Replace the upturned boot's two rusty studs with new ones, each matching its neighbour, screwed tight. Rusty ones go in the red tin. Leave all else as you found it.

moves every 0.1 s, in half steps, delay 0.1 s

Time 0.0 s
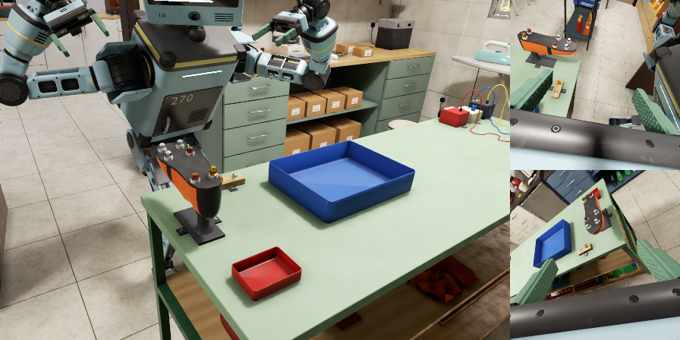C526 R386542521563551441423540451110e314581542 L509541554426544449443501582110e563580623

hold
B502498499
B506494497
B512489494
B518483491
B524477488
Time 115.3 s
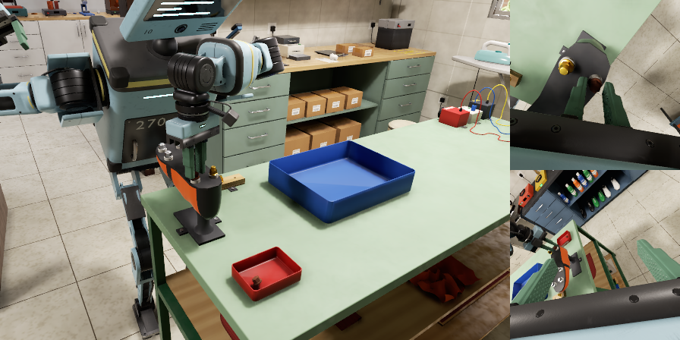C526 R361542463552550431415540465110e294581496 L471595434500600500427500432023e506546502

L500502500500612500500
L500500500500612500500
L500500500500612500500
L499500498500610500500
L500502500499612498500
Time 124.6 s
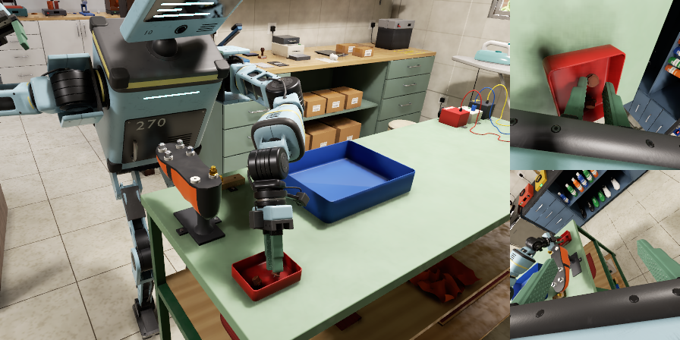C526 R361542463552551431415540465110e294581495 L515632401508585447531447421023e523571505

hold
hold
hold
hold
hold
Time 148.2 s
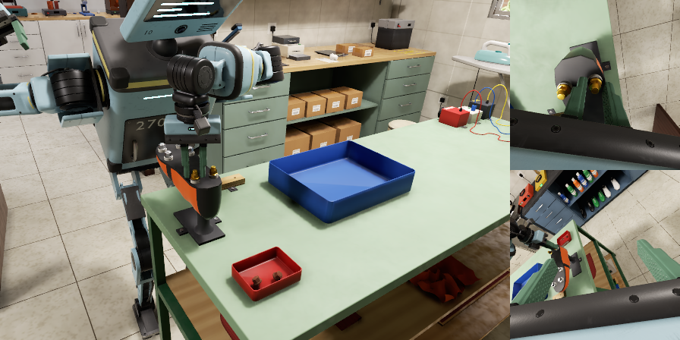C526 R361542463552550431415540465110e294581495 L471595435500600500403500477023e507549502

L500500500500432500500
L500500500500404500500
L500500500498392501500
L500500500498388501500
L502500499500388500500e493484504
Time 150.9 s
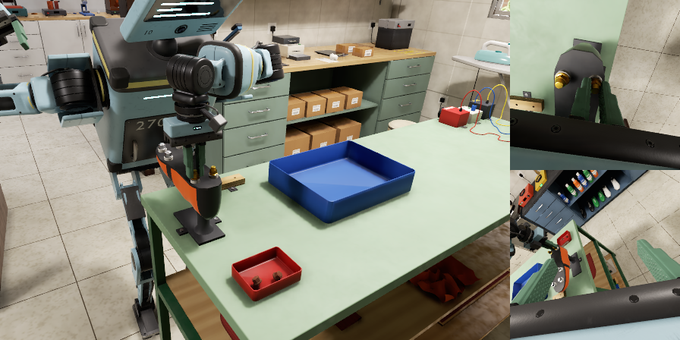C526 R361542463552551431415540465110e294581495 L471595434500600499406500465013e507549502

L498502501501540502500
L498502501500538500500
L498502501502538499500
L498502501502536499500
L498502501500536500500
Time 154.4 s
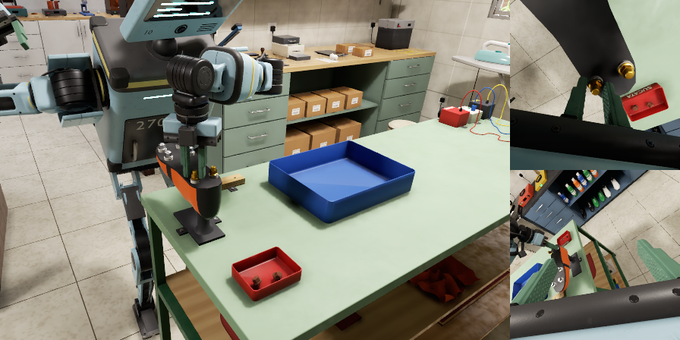C526 R361542463552550431415540465110e294581495 L471596435500600500598500481023e508555500

L500500500500494500500
L500500500500464500500
L502500499500430500500
L502500499500408500500
L500500500500394500500
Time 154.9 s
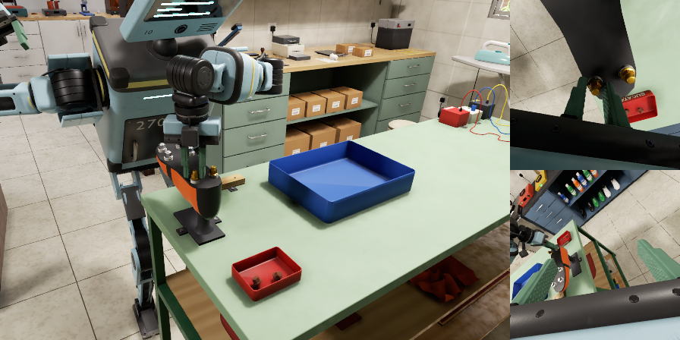C526 R361542463552550431415540465110e294581495 L471596435500600500599500516023e508555500

L500500500498390501500
L500500500498390501500e501490502
L500500500500390500500
L500498500500386500500
L500500500498386501500
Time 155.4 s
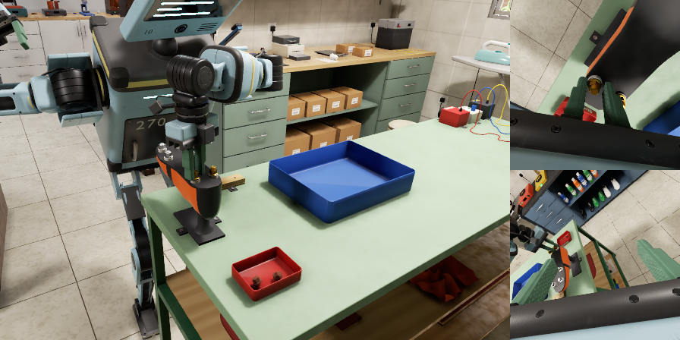C526 R361542463552551431415540465110e294581496 L471596435500600500537500593023e508553500

L500500500498388501500
L500500500500388503500
L500500500500392500500
L500500500500420500500
L500500500500448500500
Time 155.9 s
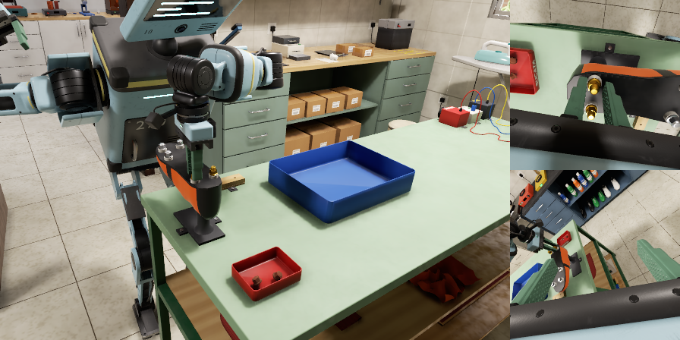C526 R361542463552550431415540465110e294581496 L471596435500600500441500581023e508552501

L500500500500460500500
L500500500500464500500
L500500500500464500500
L500500500500464500500
L500500500498464501500e501492502
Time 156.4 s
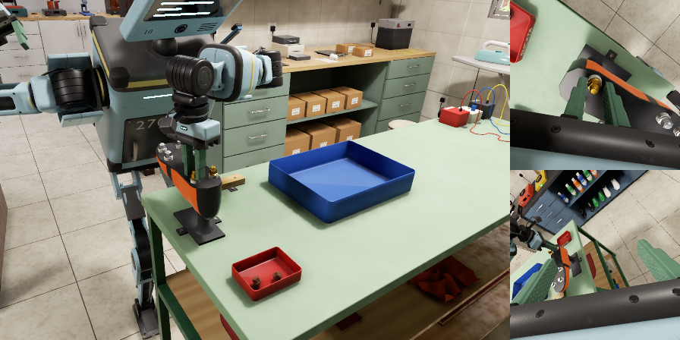C526 R361542463552550431415540465110e294581496 L471596435500600500413500550023e507551501

L500500500498464501500
L500500500500464500500
L500500500500464500500
L500500500500464500500
L500500500500458500500
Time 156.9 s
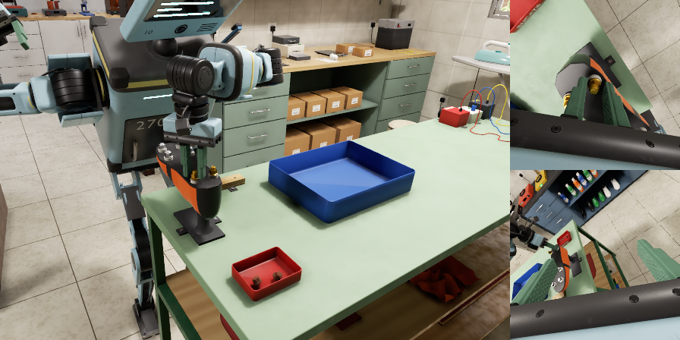C526 R361542463552550431415540465110e294581495 L471596435500600500402500518023e508550501

L500500500500432500500
L500500500500404500500
L500500500498390501500
L500500500498388501500
L503500500500390500500
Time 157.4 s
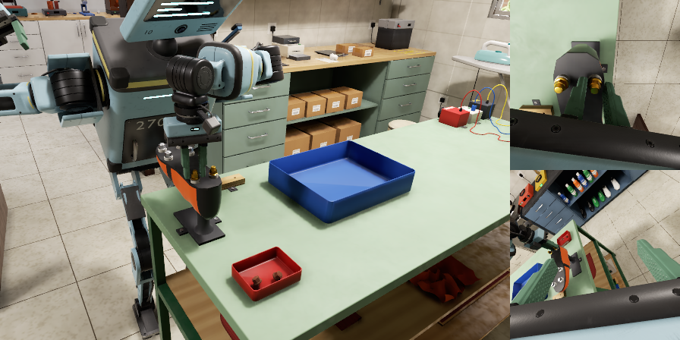C526 R361542463552551431415540465110e294581495 L471596435500600499416500446023e507548502

L500500500500388500500e493482504
L500500500500388500500
L500498500498390501500
L500500500498400501500
L500500500500416500500
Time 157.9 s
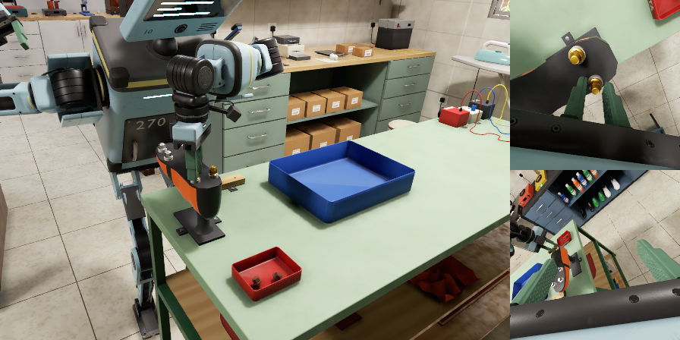C526 R361542463552550431415540465110e294581496 L471596435500600500511500401023e506544503

L500500500501450502500
hold
L500500500500498500500
L500500500500500500477
hold
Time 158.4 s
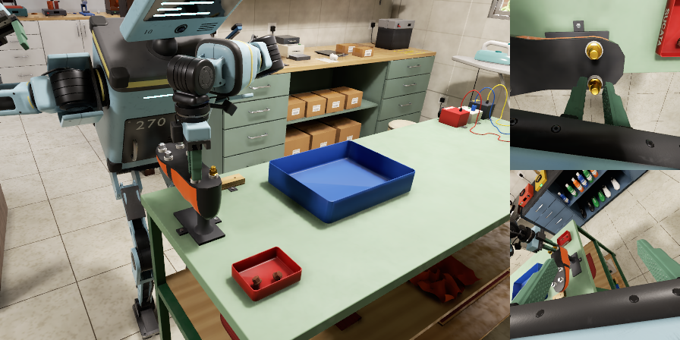C526 R361542463552550431415540465110e294581496 L471596435500600500533500406023e506544503

hold
hold
hold
hold
L500500500500536500500
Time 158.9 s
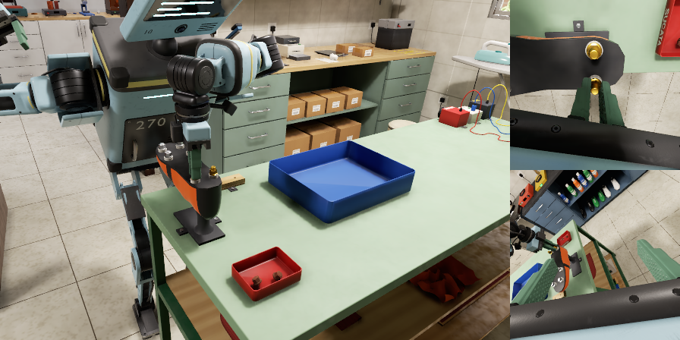C526 R361542463552550431415540465110e294581496 L471596435500600500533500406013e506544503

L500500500500572500500
L500500500500594500500
L498500501500604500500
L498500501499610498500
L498500501502610499500
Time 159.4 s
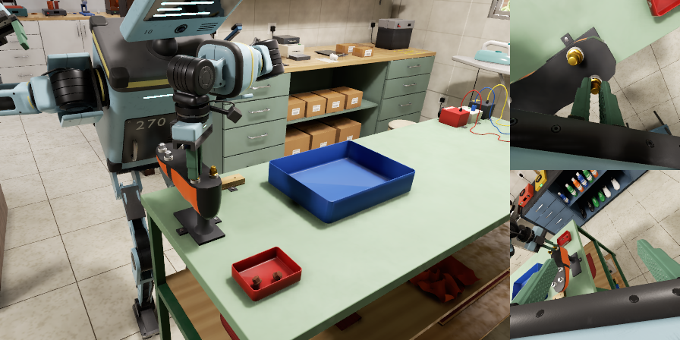C526 R361542463552551431415540465110e294581496 L471596434500600500460500408013e507547502

L498500501502612499500
L498500501500608500500
L498500501500582500500
L498500501500552500500
L498500501500540500500
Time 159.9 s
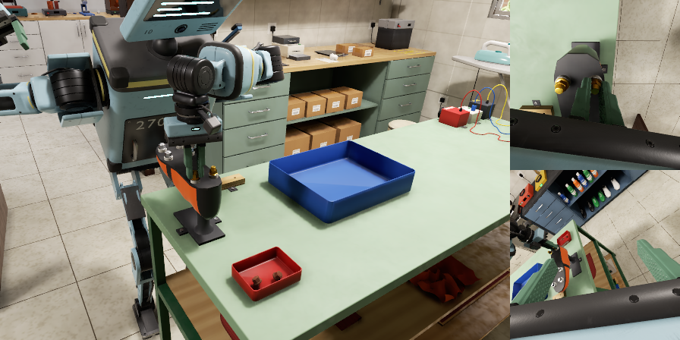C526 R361542463552551431415540465110e294581496 L471596434500600500404500474013e507549501

L498502501500538500500
L498502501500538500500
L498502501500536500500
L498502501502536499500
L498502501502538499500
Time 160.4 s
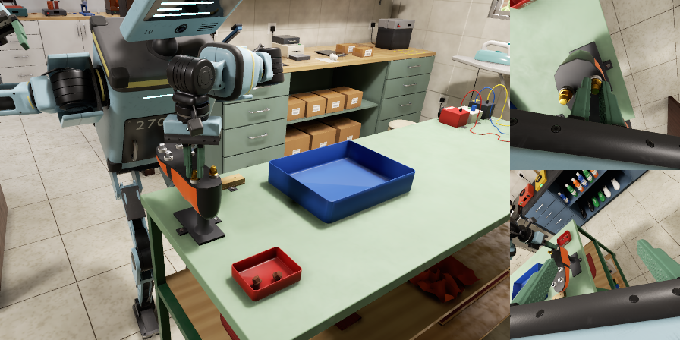C526 R361542463552551431415540465110e294581496 L471596434500600500400500509013e508550501

L498502501500536500500
L498502501500536500500
L498502501500538500500
L498502501500542500500
L498502501502566499500
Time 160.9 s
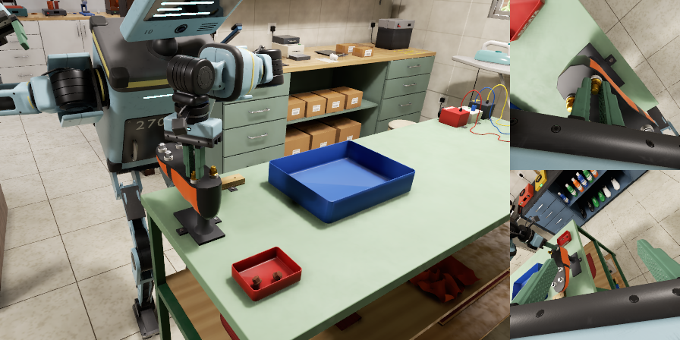C526 R361542463552551431415540465110e294581496 L471596434500600499410500543013e508551501

L498502501502594499500
L498502501502610499500
L498502501500608500500
L498502501500582500500
L498502501502552499500
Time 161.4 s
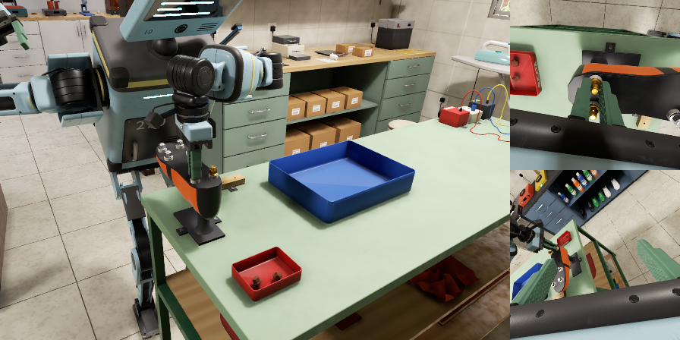C526 R361542463552551431415540465110e294581496 L471596434500600499474501597013e508553501

L498502501502540499500
L498502501500538500500
L498502501500538500500
L498502501500542500500
L498502501502568499500
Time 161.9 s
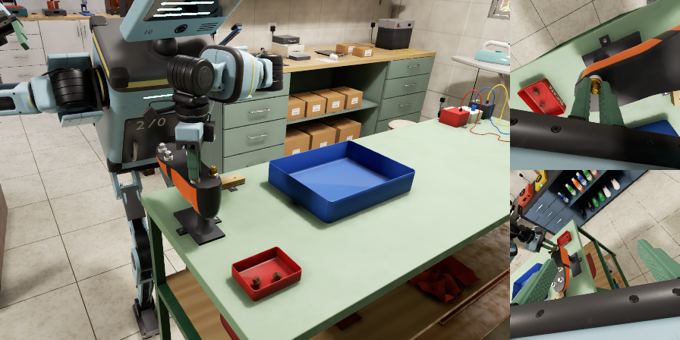C526 R361542463552551431415540465110e294581496 L471596434500600500513500599013e508553501

L498502501502594499500
L498502501503608500500
L498502501503612500500
L498502501500612500500
L498502501500612500500
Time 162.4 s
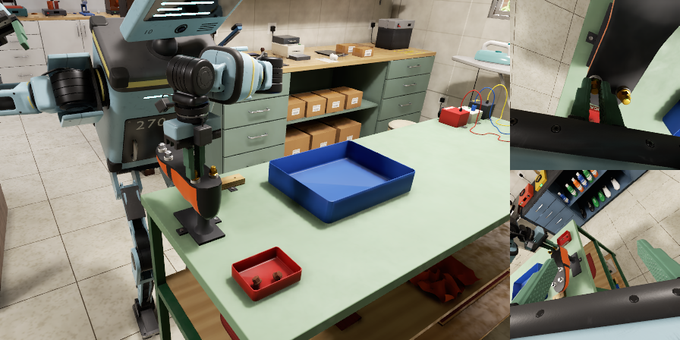C526 R361542463552551431415540465110e294581496 L471596434500600500586500551013e508555500

L498502501502602499500
L498502501502584499510
L498502501500550500500
hold
hold
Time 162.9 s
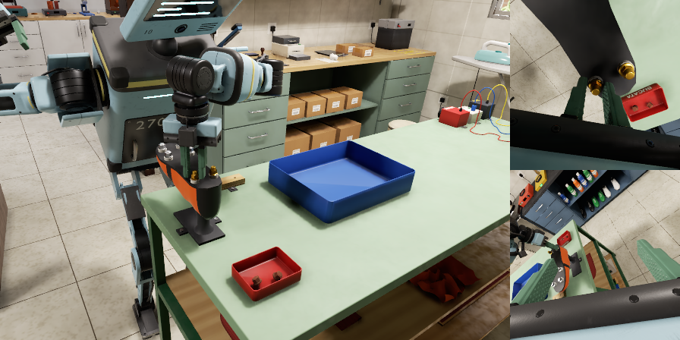C526 R361542463552550431415540465110e294581496 L471596435500600500598500482023e508556500

L502500499500494500500
L500500500500464500500
L500500500500430500500e498490501
L500500500500406500500
L500498500500394500500
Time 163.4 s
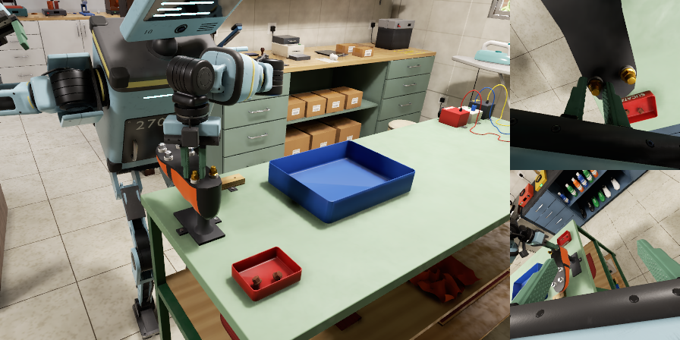C526 R361542463552550431415540465110e294581496 L471596435500600500599500517023e508555500

L500500500500390500500
L500500500498390501500
L500500500498388501500
L500498500500388503500
L500500500501388502500
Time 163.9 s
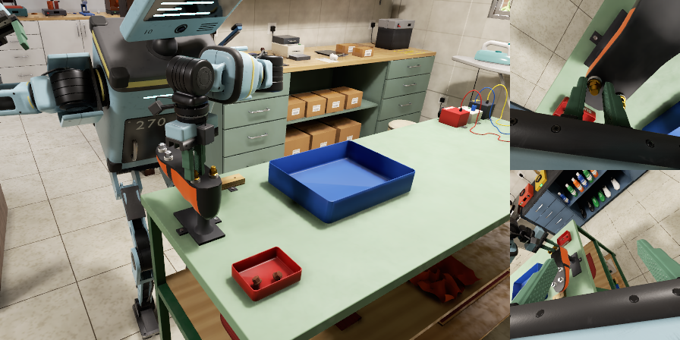C526 R361542463552550431415540465110e294581496 L471596435500600500536500593023e508553500

L500500500500388500500
L500500500500388500500
L500498500498394501500
L500500500500418500500
L500500500500446500500e498492501
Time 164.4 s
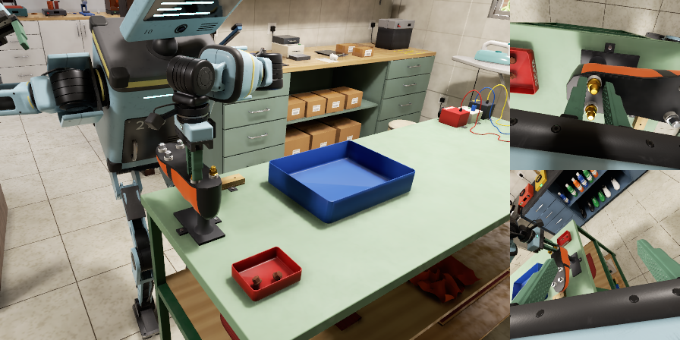C526 R361542463552550431415540465110e294581496 L471596435500600500436500577023e508552501

L500500500500460500500
L500500500500464500500
L500500500500464500500
L500500500500464500500
L502500499500464500500
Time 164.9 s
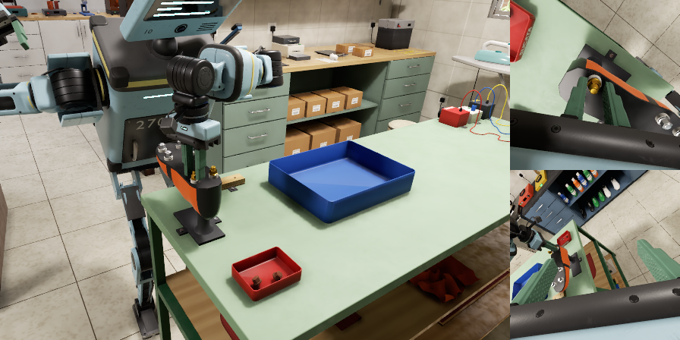C526 R361542463552550431415540465110e294581496 L471596435500600500415500552023e508551501

L502500499500464500500
L500500500500464500500
L500500500500464500500
L500500500500464500500
L500500500500464500500
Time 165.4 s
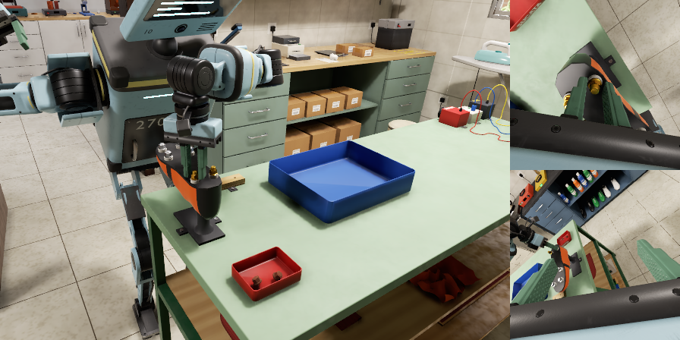C526 R361542463552550431415540465110e294581496 L471596434500600500402500521023e507550501

L500500500500462500500
L500498500500462500500
L500500500500464500500
L500500500499464498500
L500500500499464498500
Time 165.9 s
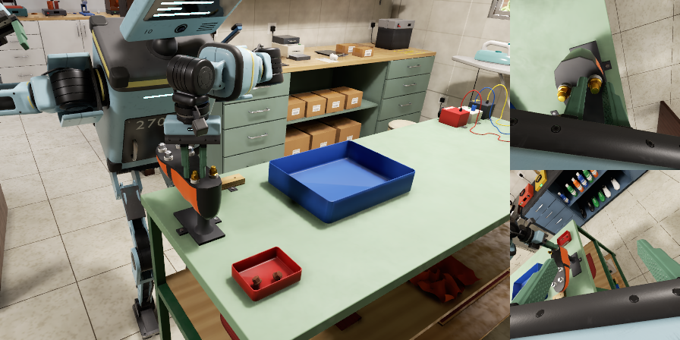C526 R361542463552551431415540465110e294581496 L471596434500600500402500482023e507550501

L500500500498458501500
L500500500498432501500e500490503
L500500500500406500500
L500500500500394500500
L500500500500388503500
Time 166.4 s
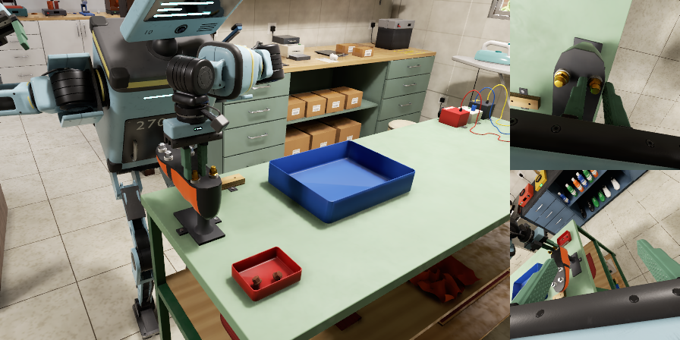C526 R361542463552550431415540465110e294581495 L471596434500600500437500422023e507547502

L500500500498388501500
L500498500500390500500
L500498500500400500500
L500500500500416500500
L500500500500450500500
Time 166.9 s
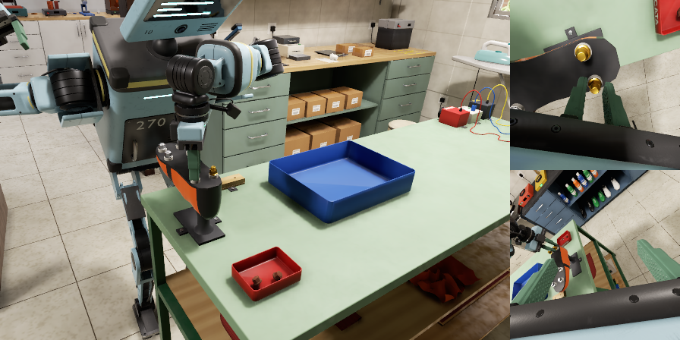C526 R361542463552550431415540465110e294581495 L471596434500600500520500402023e506545502

L500500500
L500500500498498501500
L500500500500500500477
hold
hold
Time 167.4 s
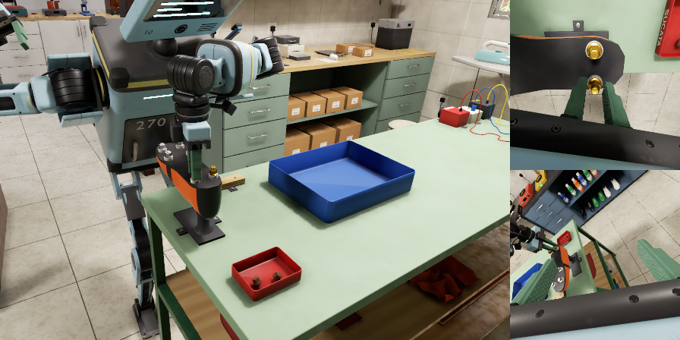C526 R361542463552550431415540465110e294581495 L471596435500600500534500406016e506545502

hold
hold
hold
L500500500500540500500
L500500500500582500500e503502500
L498500501500602500500
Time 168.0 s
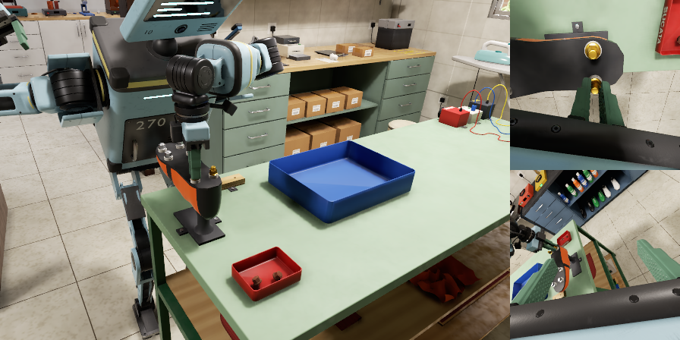C526 R361542463552550431415540465110e294581495 L471596434500600500514500401013e506545502

L498500501500610500500
L498500501502614499500
L498502501502612499500
L498502501500610500500
L498502501501606502500
